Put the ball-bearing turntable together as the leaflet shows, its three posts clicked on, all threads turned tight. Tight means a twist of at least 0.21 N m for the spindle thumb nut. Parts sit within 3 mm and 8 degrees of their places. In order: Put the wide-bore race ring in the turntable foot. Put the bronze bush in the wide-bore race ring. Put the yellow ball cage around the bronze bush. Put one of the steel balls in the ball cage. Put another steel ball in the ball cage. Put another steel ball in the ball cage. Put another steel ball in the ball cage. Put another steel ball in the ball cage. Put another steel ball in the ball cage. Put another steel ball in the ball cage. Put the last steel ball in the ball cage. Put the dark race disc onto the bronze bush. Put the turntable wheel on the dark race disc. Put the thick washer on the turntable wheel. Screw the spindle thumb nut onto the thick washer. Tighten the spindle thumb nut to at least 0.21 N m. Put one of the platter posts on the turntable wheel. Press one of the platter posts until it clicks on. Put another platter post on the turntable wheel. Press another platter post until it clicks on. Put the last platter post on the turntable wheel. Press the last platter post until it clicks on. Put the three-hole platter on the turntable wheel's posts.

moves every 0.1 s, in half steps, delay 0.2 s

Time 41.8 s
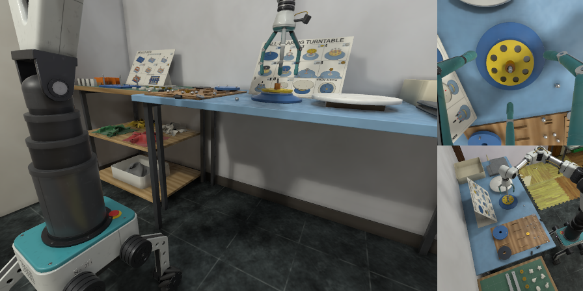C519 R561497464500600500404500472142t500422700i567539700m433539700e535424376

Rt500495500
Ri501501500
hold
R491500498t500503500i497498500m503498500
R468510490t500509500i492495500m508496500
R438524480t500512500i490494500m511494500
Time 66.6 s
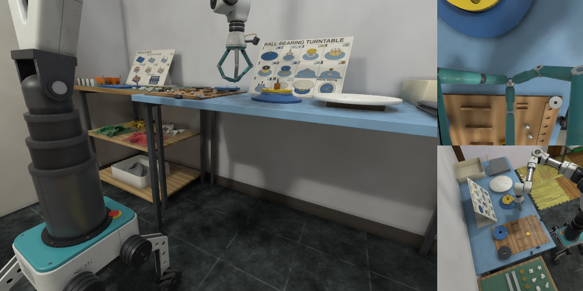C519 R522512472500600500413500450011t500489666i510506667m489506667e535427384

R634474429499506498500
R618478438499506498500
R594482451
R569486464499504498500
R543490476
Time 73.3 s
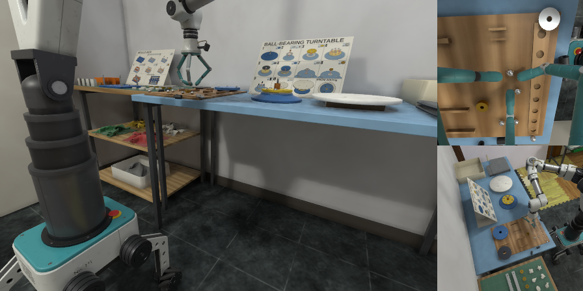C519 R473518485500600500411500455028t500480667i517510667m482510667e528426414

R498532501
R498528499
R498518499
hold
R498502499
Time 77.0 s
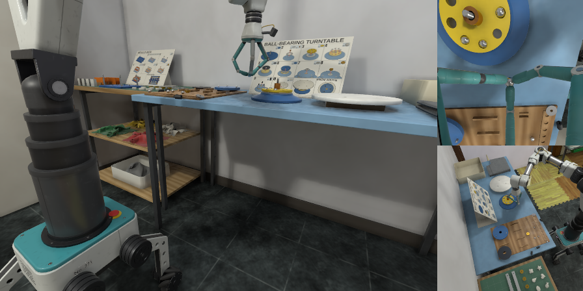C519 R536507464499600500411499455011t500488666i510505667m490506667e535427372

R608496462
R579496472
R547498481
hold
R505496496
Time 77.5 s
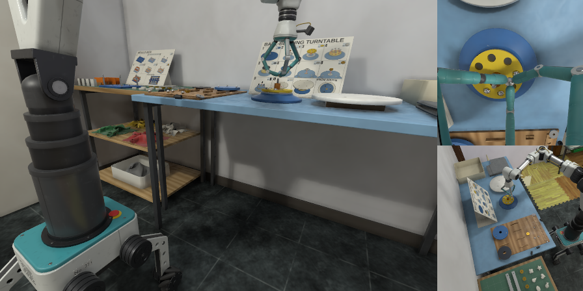C519 R562507455499600500411499455011t500488666i510505667m490506667e535428367

hold
hold
hold
R498514501
R498532501
R498542501t500504499m508497495
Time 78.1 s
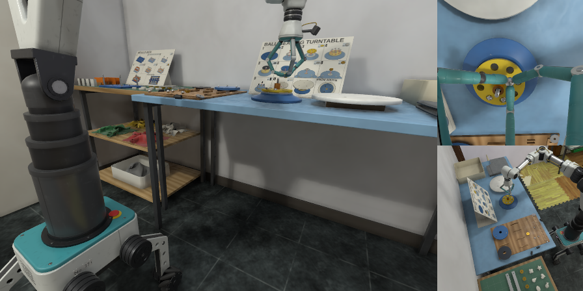C519 R565507454500600500410500455011t500488666i510505667m490506667e535428367

R496542499
R496534499
R496530499
R498526499
R498524499
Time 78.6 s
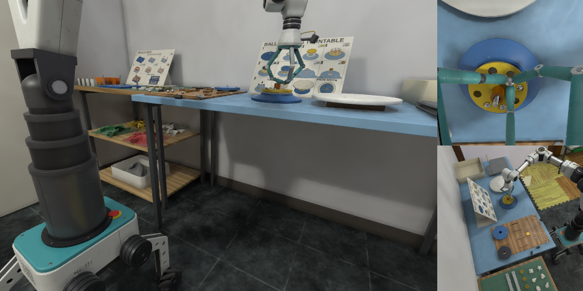C519 R565514454500600500411500455011t500488667i510505667m490506666e535430367

R498516499
hold
hold
hold
hold
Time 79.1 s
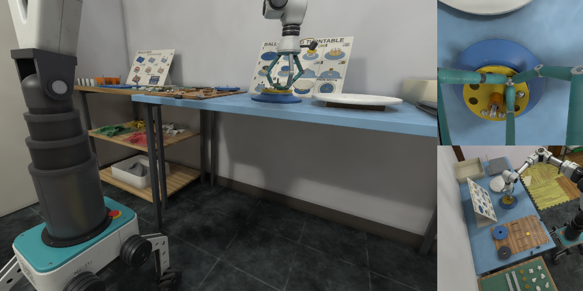C519 R565519454500600500411500455011t500488667i510505667m490506666e535432368

Rt500502499i496498498m504498498
Rt500500501i499500500m501500500
Rt500499500i501500500m499500500
Rt500498500i502501500m498501500
Rt500498499
Rt500496500i504502500m497502500
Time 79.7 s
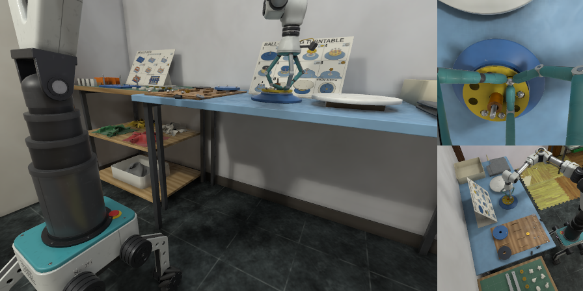C519 R565519454500600500411500455013t500487667i511506667m489507667e535432368

Rt500494500i506504500m495503500
hold
Rm497501500
hold
R498484499
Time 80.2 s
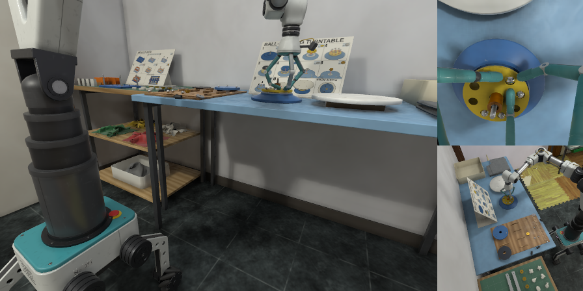C519 R565519454500600500410500455027t500480667i517510667m484510667e535432368

R498462499
R479438506
R445422518e499474502
R403426531
R365444544
R338466551
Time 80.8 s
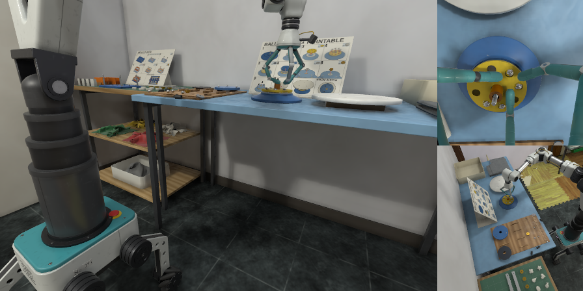C519 R563512455500600500411500455027t500480667i518510667m483510667e535430367

R324482555e502482545
R321490556
R319492557
R319496557
R319496557e493482595
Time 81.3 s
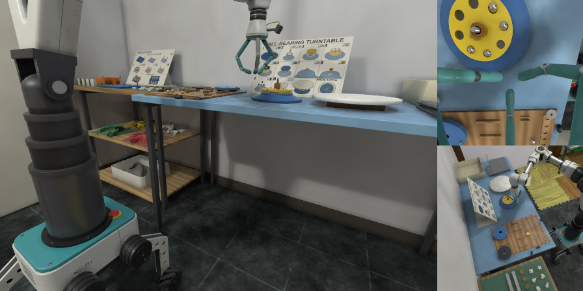C519 R534505465501600500411501455027t500480667i518510667m483510667e535426373

R319502557e487480610
R319508557e482482615
R322522556e476494623
R326536555e470506629
R339548549e464512624
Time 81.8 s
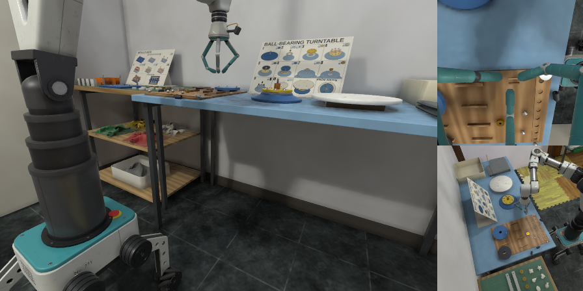C519 R499505476501600500410501455027t500480667i518510667m483510667e533422393

R360556543
R387552534
R415544524
R444530516
hold
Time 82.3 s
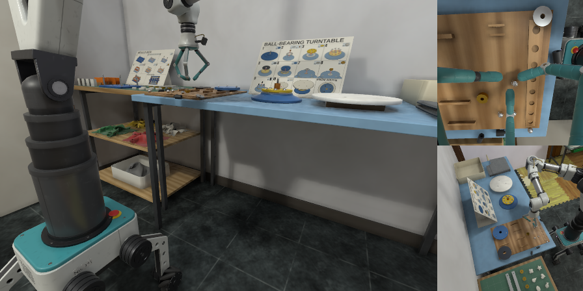C519 R469514486501600500411501455027t500480667i518510667m483510667e526423417

hold
hold
hold
R498514499
R499528498
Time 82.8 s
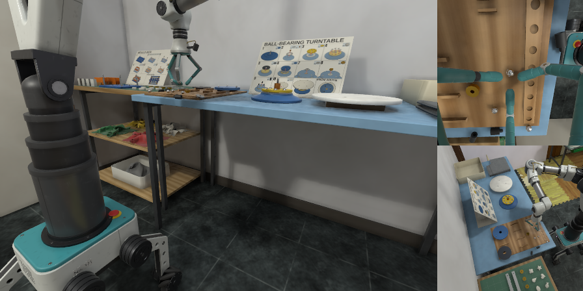C519 R462518488500600500410500455027t500480667i518510667m483510667e524426423

R499538498
R500536500
R498532499
R498528499
R498520499
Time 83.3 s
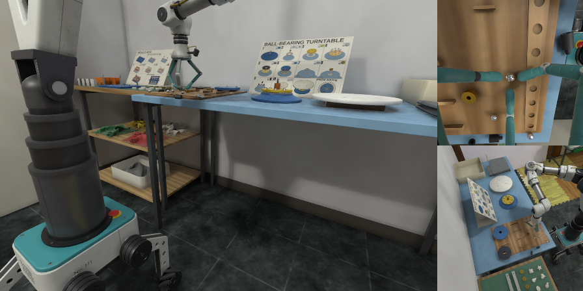C519 R463523488500600500410500455027t500480667i518510667m483510667e524429423

hold
hold
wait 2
Rt500504500i496498500m504498500
hold
Rt500504500i496498500
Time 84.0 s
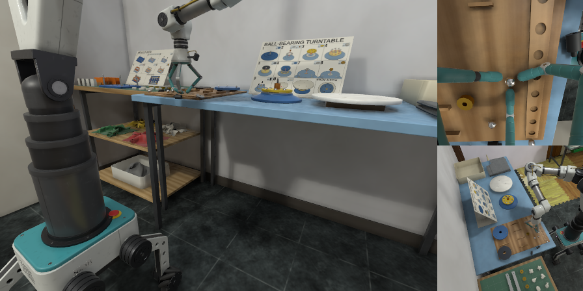C519 R463527488500600500410500455027t500480667i518510667m483510667e524431424

Rt500504500i496498500m504498500
Rt500504501i496498501m504498501
Rt500504501i496497501m504498501
Rt500501500i500499500m500500501
Rt500502498i497498498m502498498
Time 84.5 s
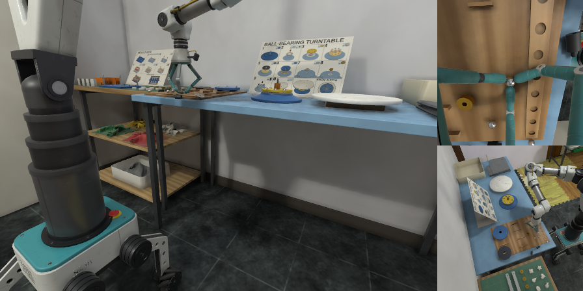C519 R463527488500600500411500455014t500486667i512507668m489507667e524431424

Rt500504497i494497496m505497496
Rt500506496i492496495m508495495
R498494499m507496496
R498486499
R500470500e502480493
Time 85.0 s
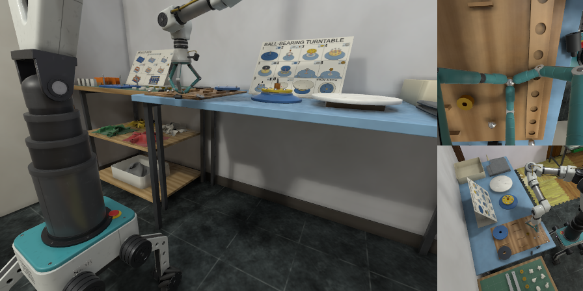C519 R463527488500600500410500455011t500488667i510506667m490506667e524431424

R506450498e504468486
R526430495
R557414488
R595410482
R627414477
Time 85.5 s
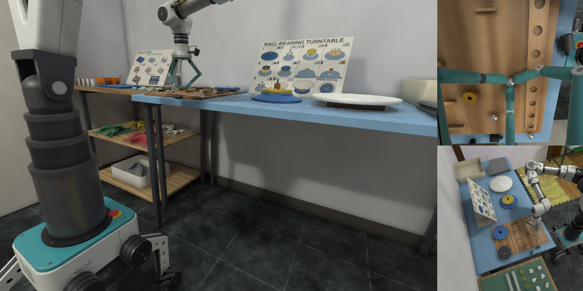C519 R464521488500600500411500455011t500488666i510506667m490506667e524427422

R652428472e537476386
R666446468e534488383
R673466466e528500391
R677480465e522512400
R680490466e516516417
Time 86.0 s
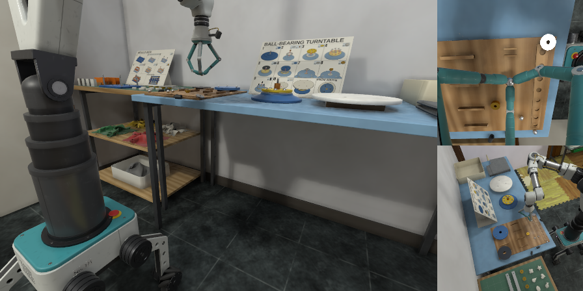C519 R488506483500600501411500455011t500488666i510506667m490506667e531421403

R680494466e512514424
R680498466
R680498466
R679502465
R677504465e503514481
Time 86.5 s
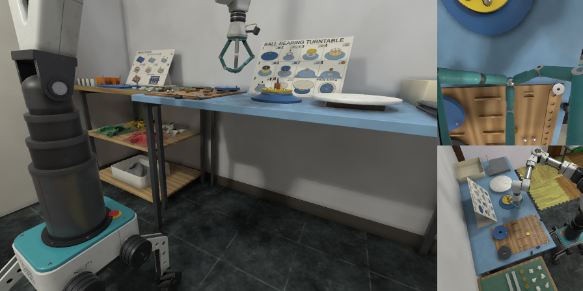C519 R523504477499600500411499455011t500488666i510506667m490506667e535423386

R669508465e502514493
R653510470e501510504
R628510475t500504499m507497496e501512510
R597508481e500508516
R563502489
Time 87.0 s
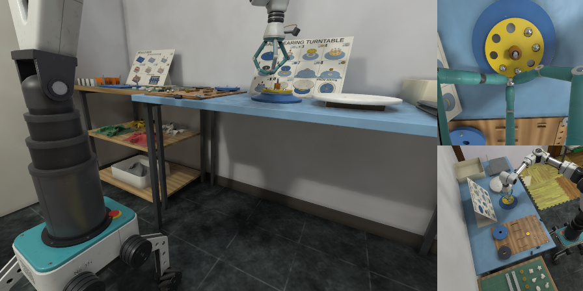C519 R557505471499600500411499455011t500488666i510506667m490506667e535426382

R533500493
hold
hold
hold
hold
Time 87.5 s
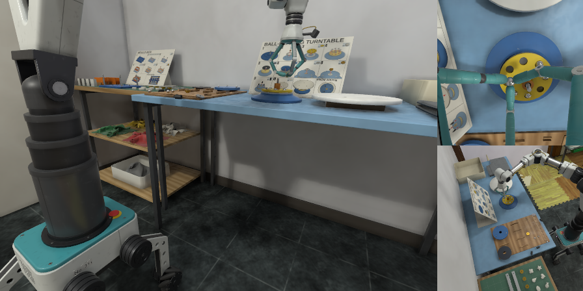C519 R571507469499600500411500455011t500488667i510506667m490506667e535427383

R496512499499518498500
R498526499500534500500
R498536499500546500500
R498536501500546500500
R496532499500534500500
R496532499
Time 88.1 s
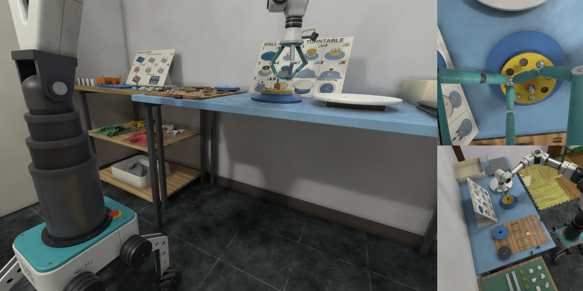C519 R571510469500600500405500468011t500488667i510506667m490506667e535428383

R496530499
R498528499
R498520499
hold
hold
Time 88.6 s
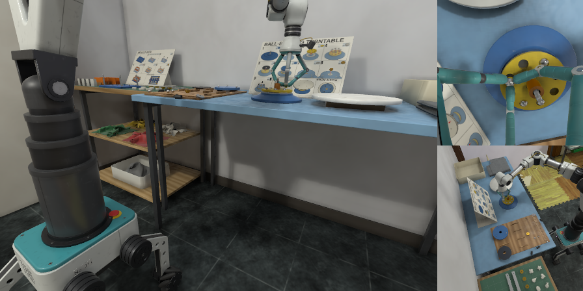C519 R571517469500600500402500482011t500488667i510506667m490506667e535431384

hold
hold
Rt500502499i497498498m504498498
Rt500501500i499500500m501500500
Rt500499500i501500500m499500500
Rt500498500i501501500m498501500
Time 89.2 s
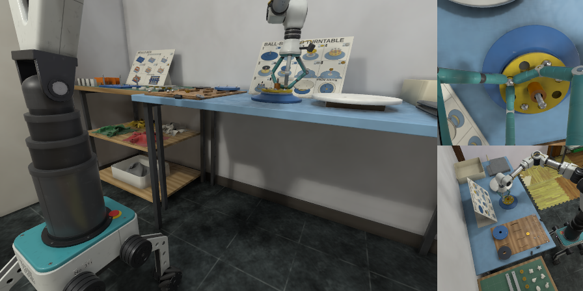C519 R571519469500600500402500482011t500488667i510506667m490506667e535431384

Rt500497500i502501500m498501500
Rt500497500i502501500m498501500
Rt500494500i506503500m495503500
Rm495503500
hold
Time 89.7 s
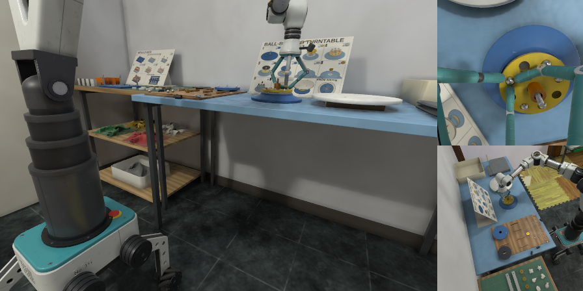C519 R571519469500600500402500482018t500484667i513508668m487508667e535431384

hold
R496484501e499494504
R496462501e499486502
R487436504e498476501
R467416509500498500500e497472497
R431420521500494500500e497474497
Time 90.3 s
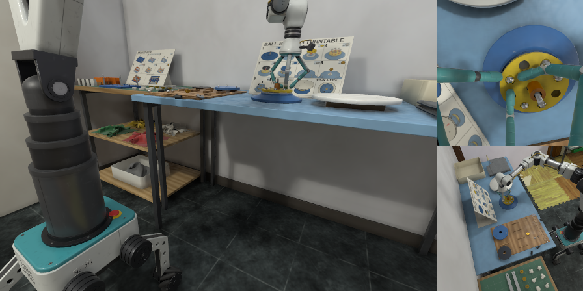C519 R571517469500600500402500482028t500480667i518510667m483510667e535430384

R387442536500490500500e497478505
R353468547500488500500e497484513
R333486555500486500500e496486530
R324494555500486500500
R322496556498488501500
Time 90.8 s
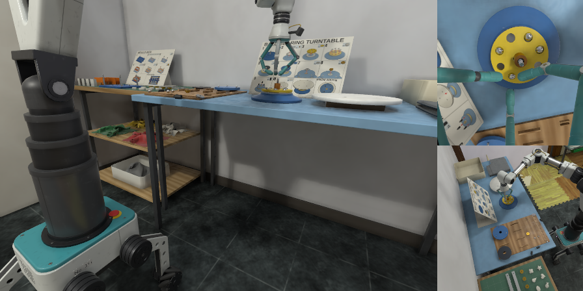C519 R557505473500600500402500478028t500480667i518510667m483510667e535425383

R322498556499488502500e491490563
R322498556501490502500e487486572
R323498558501488502500
R322496556501488502500
R322498556501488502500
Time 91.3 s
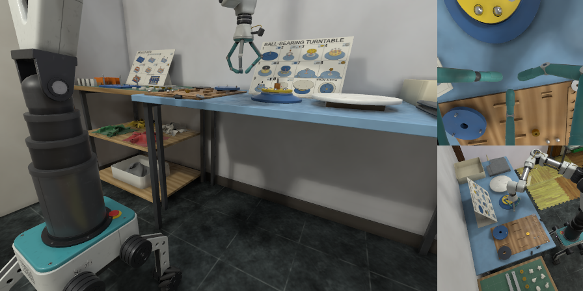C519 R524505485501600500405501470028t500480667i518510667m483510667e533422394

R324498555501488502500e464490603
R324502555500488500500e456488610
R325506557500486500500e447492616
R326520555500486500500e442504618
R330536554501488502500e437514615
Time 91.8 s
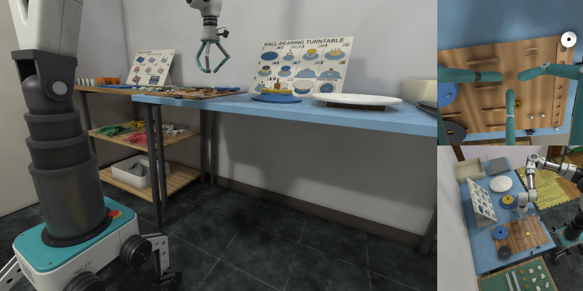C519 R490505496500600500407500462028t500480667i518510667m483510667e527420413

R344548550501490502500
R364554542501492502500
R391552534501492502500
R420546525
R447532517502496501500
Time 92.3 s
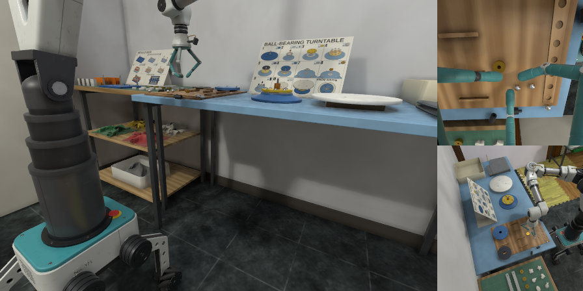C519 R458511506501600500411500455028t500480667i518510667m483510667e514422436

hold
R486506502502498499500
hold
hold
hold
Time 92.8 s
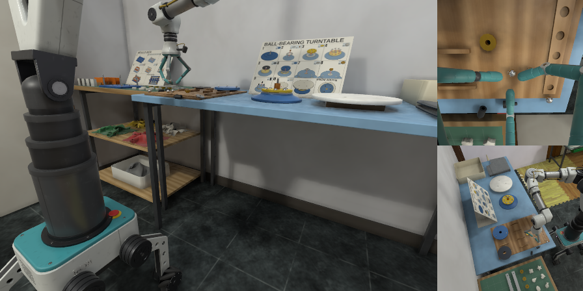C519 R448518510500600500412500453028t500480667i518510667m483510667e509426444

hold
R497512497
R496528495
R498538494e501518502
R496536495
R498532499
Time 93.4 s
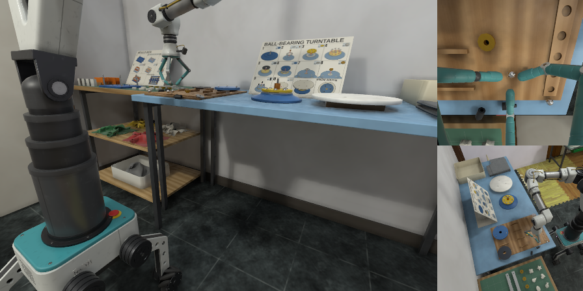C519 R448520509500600500412500452028t500480667i518510667m483510667e509427444

R498528499
hold
hold
R498502499
hold
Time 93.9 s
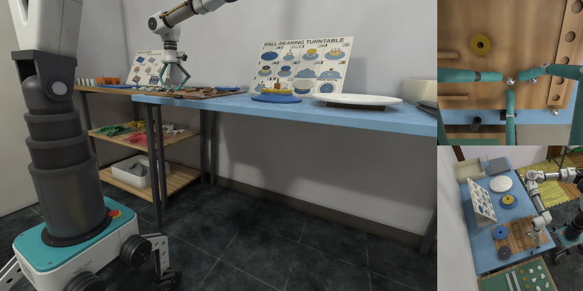C519 R447526509500600500412500452028t500480667i518510667m483510667e508430444

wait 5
R499498498
hold
hold
hold
hold
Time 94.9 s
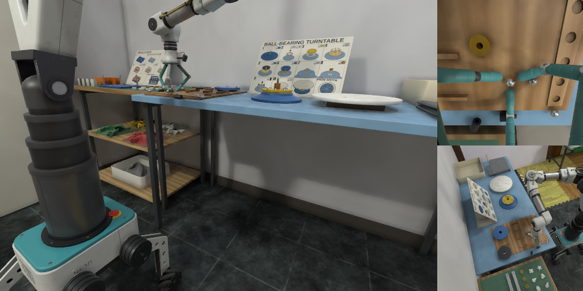C519 R448527509500600500412500452028t500480667i518510667m483510667e509430444

Rt500505500i496497500m504497500
hold
Rt500505500i496498500m504498500
Rt500505500i496498500m504498500
Rt500505500i496498500m504498500
Rt500505500i496498500m504498500
Rt500501500i499500500m501500500
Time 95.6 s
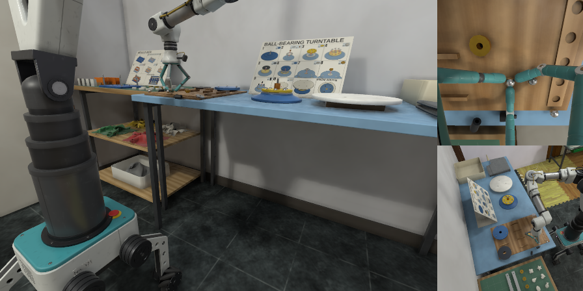C519 R448527509500600500412500452016t500486667i513507667m487507667e509430444

Rt500502498i497498498m503498498
Rt500504497i494496496m506496496
Rt500506496i492495495m508495495
R498494501i493496496
R498486501m507496496
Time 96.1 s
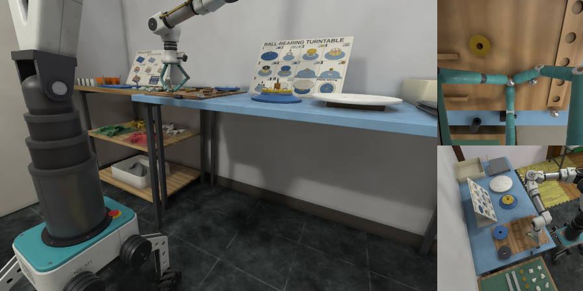C519 R448527509500600500412500452011t500489667i511506667m489506667e509430444

R502472499
R509456495
R534450488500506500500
R571454478500518500500e545474444
R613466466500530500500e562480418
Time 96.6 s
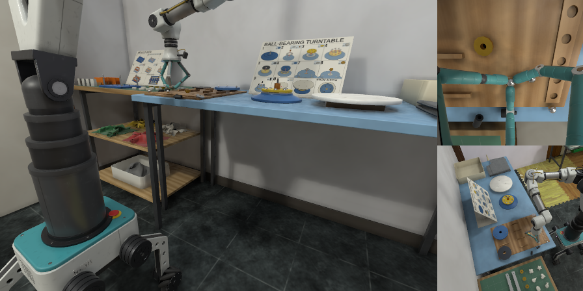C519 R449523509500600500412500452011t500490666i511506667m489506667e509429444

R643474456498538501500e572484399
R660478449498540501500e574492386
R668480447498540501500e567496384
R672480448499540498500e559496384
R672478448499542498500e551496384
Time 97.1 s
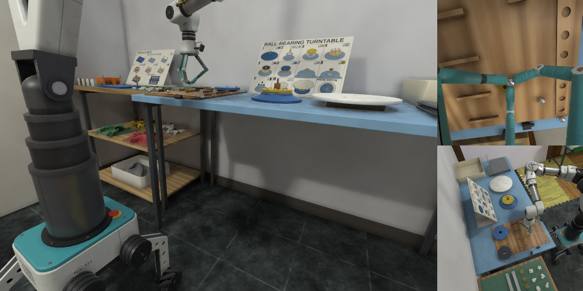C519 R472517502500600500404500471011t500490666i511506667m489506667e520425429

R670478448499542498500e542498391
R670478448499542498500t500504498e534502399
R672480448499542498500e528506407
R672478448499544498500e522504415
R672478446499544498500e517506427
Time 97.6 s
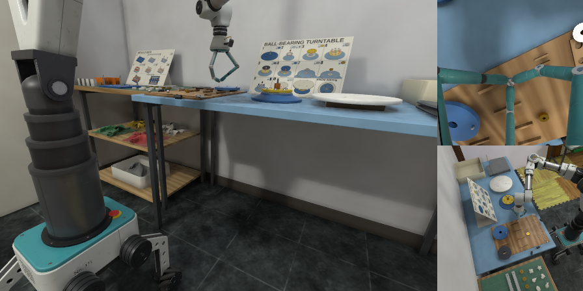C519 R506513492500600500400500499011t500490666i511506667m489506667e531424406

R672478446499542498500e513506434
R668478447499540498500e509504450
R665478450500538500500e506504461
R649480454499534498500e504504476
R630482460499532498500e502506485
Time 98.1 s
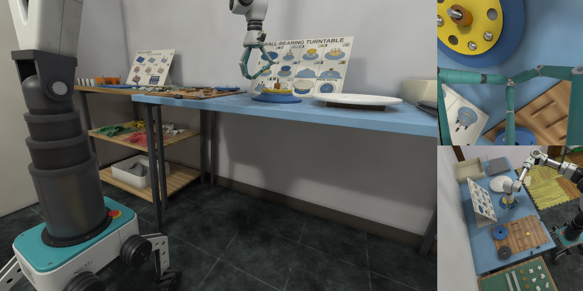C519 R540510482500600500404500527011t500489666i511506667m489506667e534425391

R601486468499524498500i492497495m508496495e501504496
R573488478499518498500
R546492485499512498500
R523494492
hold
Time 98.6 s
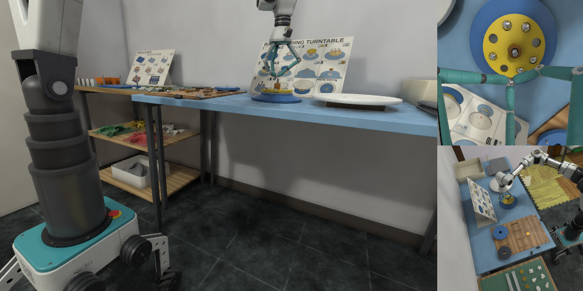C519 R563507475499600500410499544011t500489666i510506667m489506667e535425388

hold
hold
hold
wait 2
Rt500503499
hold
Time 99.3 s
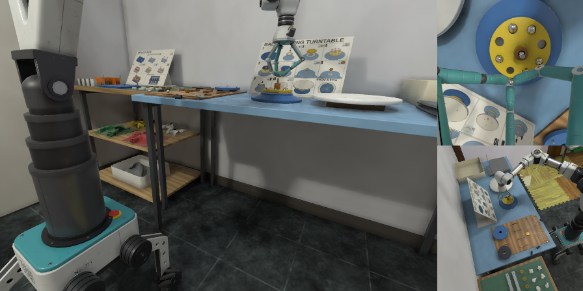C519 R565507475500600500411500546010t500490666i510506667m489506667e535425388

hold
R496518499
R496540501
R496552499
R498550501
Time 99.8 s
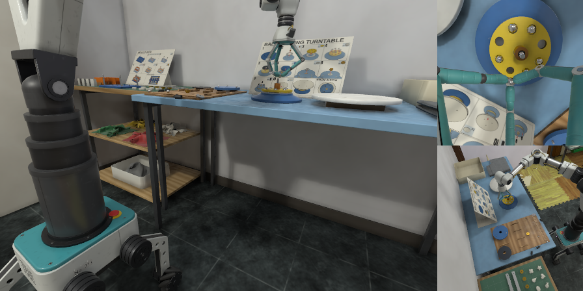C519 R565508475500600500411500546011t500489667i510506666m489506667e535425388

R498540499
R498534499
R496522499502500499500
hold
R496502499
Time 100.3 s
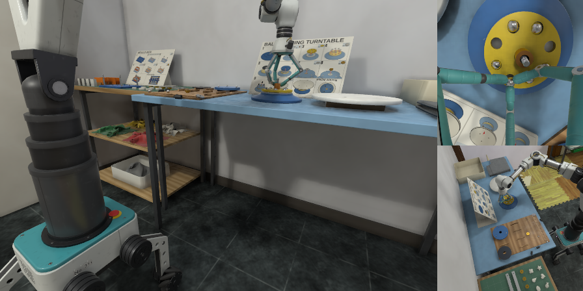C519 R565517475500600500411500546011t500489667i510506666m489506667e535429388

Ri494496497
hold
hold
Ri495498497m506497496
Rt500501500i498499499m502499499
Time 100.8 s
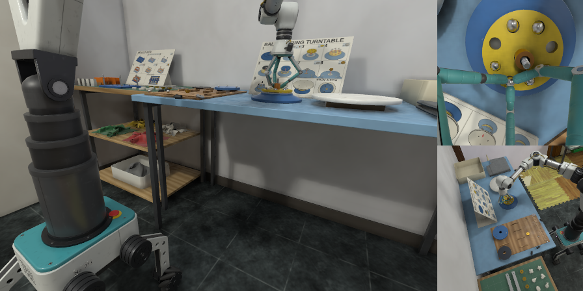C519 R565519475500600500411500546011t500489667i510506667m490506667e535430388

Rt500499500i500501500m499500500
Rt500498500i501501500m499501500
Rt500498500i502501500m498501500
Rt500498500i502501500m498501500
Rt500493500i506503500m494503500
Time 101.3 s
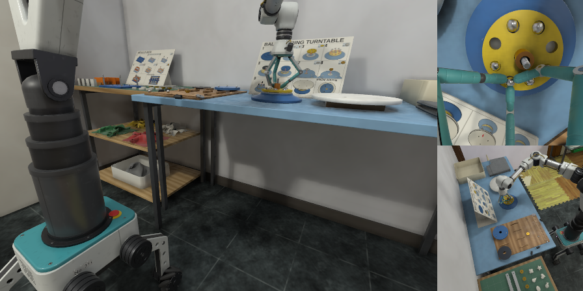C519 R565519475500600500411500546014t500487667i511507667m488507667e535430388

hold
hold
hold
R498492499
R498472499
R492450500e499480502
